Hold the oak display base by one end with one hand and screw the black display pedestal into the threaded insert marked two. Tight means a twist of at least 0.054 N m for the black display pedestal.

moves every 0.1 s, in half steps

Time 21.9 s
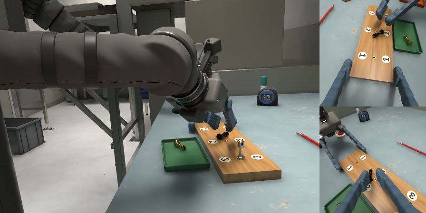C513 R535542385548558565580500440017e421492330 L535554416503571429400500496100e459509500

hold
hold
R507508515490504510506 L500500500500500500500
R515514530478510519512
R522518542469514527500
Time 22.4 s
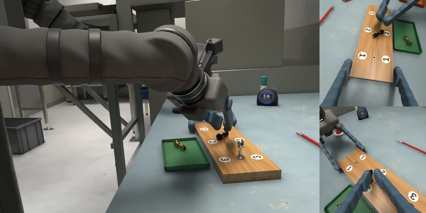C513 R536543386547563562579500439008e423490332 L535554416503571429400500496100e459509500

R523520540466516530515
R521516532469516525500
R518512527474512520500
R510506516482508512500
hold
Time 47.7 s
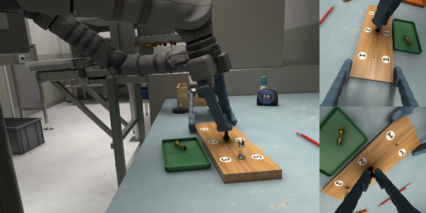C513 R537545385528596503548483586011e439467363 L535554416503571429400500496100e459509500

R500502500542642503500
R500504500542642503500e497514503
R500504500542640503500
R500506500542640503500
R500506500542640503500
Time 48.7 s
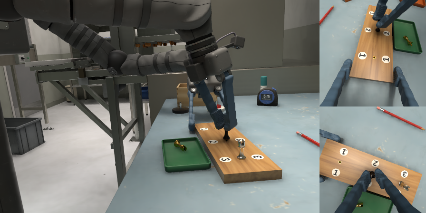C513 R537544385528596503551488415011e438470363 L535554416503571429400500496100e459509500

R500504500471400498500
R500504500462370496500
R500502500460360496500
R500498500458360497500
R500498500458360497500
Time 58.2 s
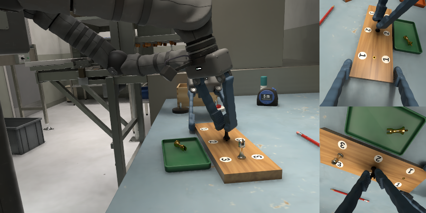C513 R537545385528596503455511588011e439467363 L535554416503571429400500496100e459509500

R500500500540640504500
R500500500542640503500
R500500500542640503500
R500502498542642503500
R500500500542642503500
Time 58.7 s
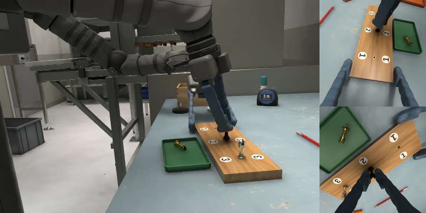C513 R537545386528596503550483585011e439468363 L535554416503571429400500496100e459509500

R500502498542642503500
R500502498542640503500
R500502498542640503500
R500502498542640503500
R500502498542642503500e497514503
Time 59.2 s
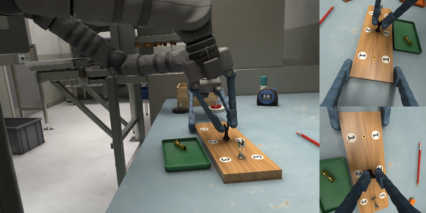C513 R537545386528596503596472498012e439469362 L535554416503570429400500496100e459509500

R500502498542642503500
R500502500542642503500
R500500500540634504500
R502500500529596502500
hold
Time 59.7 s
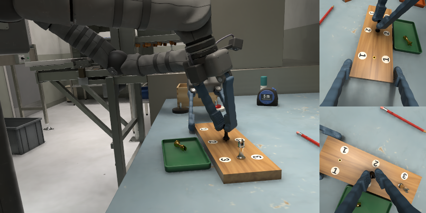C513 R537545385528596503552488416011e438471362 L535554416503570429400500496100e459509500

R500500500506520501500
hold
hold
hold
R500500500485456499506
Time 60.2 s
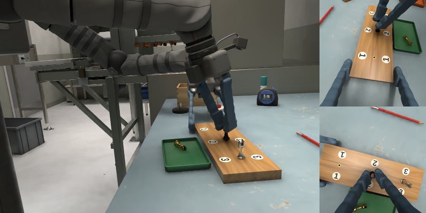C513 R537545385528596504545490411011e438471363 L535554416503570429400500496100e459509500

R500500500473412498500
R500500500464378496500
R500500500460366496500
R500500500460364496500
R500500500458362497500
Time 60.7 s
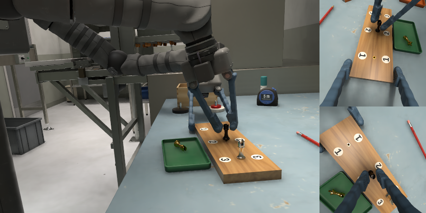C513 R537545385528596503592474470017e438470362 L535554416503571429400500496100e459509500

R500500500458362497500
R502500500458362497500
R502498500460362496500
R500500500460362496500
R500500500460362496500
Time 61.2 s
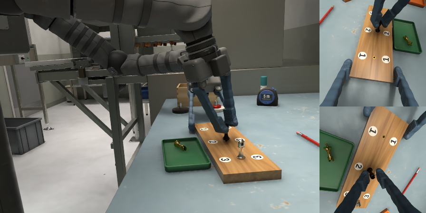C513 R537545385528596503572477566017e439468363 L535554416503571429400500496100e459509500

R500500500458362497500
R500500500458362497500
R500500500458362497500
R500500500458362497500
R500500500461362498500
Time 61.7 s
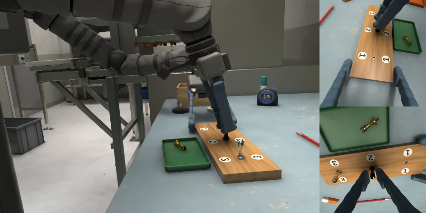C513 R537545385528596502483503599017e439467362 L535554416503571429400500496100e459509500

R500500500461362498500
R500500500460362496500
R500500500458360497500
R502500500458360497500
R500498502458362497500
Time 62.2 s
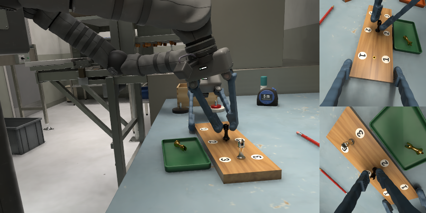C513 R537545385528596502411526537017e439466362 L535554416503571429400500496100e459509500

R500498500460362496500
R500500500460362496500
R500500498459362499500
R500500500458362497500
R500500500463376498491
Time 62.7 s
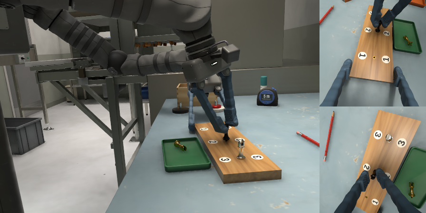C513 R537545385529596502424524440017e439465362 L535554416503571429400500496100e459509500

R500500500485450499500
R500500500511534502500
R500500500529600504500e498510500
R500500500538628504500
R500500502542638503500
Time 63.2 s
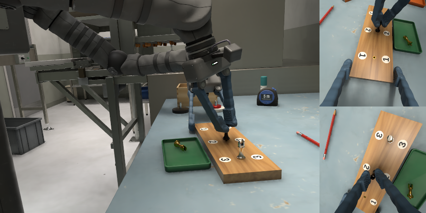C513 R537545385528596503415526454011e439466362 L535554416503571429400500496100e459509500

R500500502541640501500
R500500500541640501500
R502500500541640501500
R502500500542640503500
R502500500542642503500
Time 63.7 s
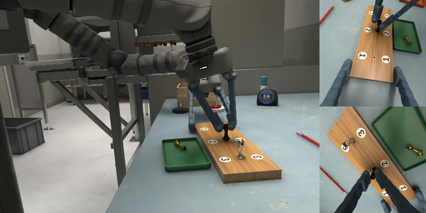C513 R537545385528596503418523552011e439467363 L535554416503571429400500496100e459509500

R502500500542642503500
R502500500540642504500
R500500500540640504500
R500500500540640504500
R500500500541640501500
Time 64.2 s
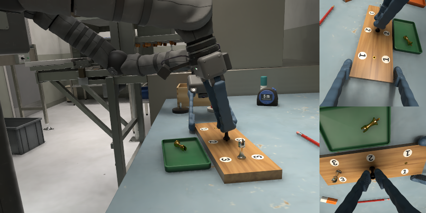C513 R537545385527596503501497600010e439467364 L535554416503571429400500496100e459509500

R500502500542642503500
R500502498542642503500
R500502500542642503500
R500502500542640503500
R500504500542640503500
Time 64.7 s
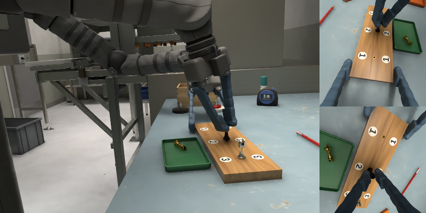C513 R537545385528596503583474549011e439468363 L535554416503571429400500496100e459509500

R500504500542640503500
R500504500542642503500
R500504500542642503500
R500504500542642503500e497514503
R500504500542640503500
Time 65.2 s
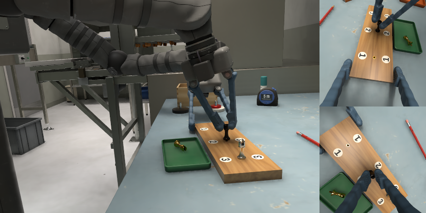C513 R537545385528596503583477449010e438469363 L535554416503571429400500496100e459509500

R500504500538626504507
R500504500516552501500
R500504500492468500500
R500504500471400498500
R500500500463370498500
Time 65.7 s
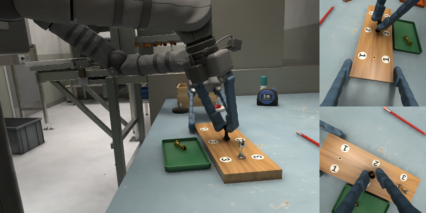C513 R537545385528596503562484423018e438470363 L535554416503571429400500496100e459509500

R500500500460362496500
R500500500458360497500
R500500500458360497500
R500500500458358497500
R500500500458360497500
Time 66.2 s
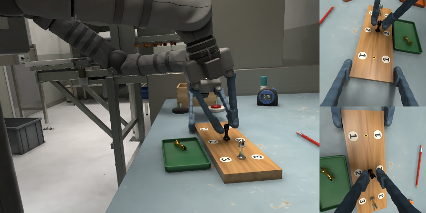C513 R537545385528596503593472524018e439468364 L535554416503571429400500496100e459509500

R500500500460360496500
R500500500460360496500
R500500500458358497500
R500500500458358497500
R500498500458358497500
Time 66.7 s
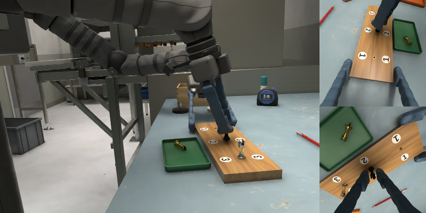C513 R537546385528596503527490596018e439467364 L535554416503571429400500496100e459509500

R500498500458360497500
R500500500460360496500
R500500500460360496500
R500500500458360497500
R500500500458358497500
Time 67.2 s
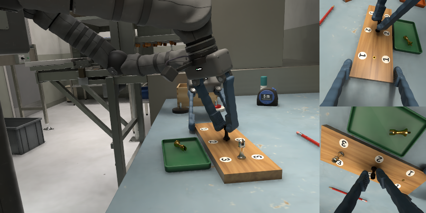C513 R537545385528596502434517573018e439466363 L535554416503571429400500496100e459509500

R500500500458358497500
R500500500458360497500
R500500500458360497500
R500500500458360497500
R500500498458360497500
